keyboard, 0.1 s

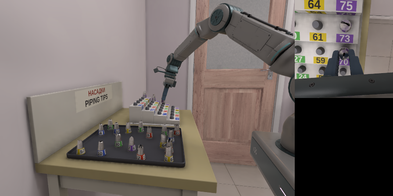R 95 151 950, -26 96 1, 4 0 100, 18. Camera 233, 0 16 99, 100 1 0

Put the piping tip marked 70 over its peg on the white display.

> f4 x2
